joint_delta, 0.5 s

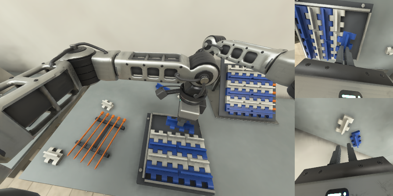R joints 89 18 -96 50 -78 62 -20, 647 -92 107, 26 31 -91, -77 64 0, 21. L joints 85 3 -87 95 -94 93 -5, 361 -66 111, 0 1 -100, 99 -11 0, 5. Torso joints 436. Base. Head 10 45. Camera 120 14 452, 70 12 -71, 17 -99 0

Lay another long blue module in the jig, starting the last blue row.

R500500500501499500501500 L500501500501500500500495 B500500588
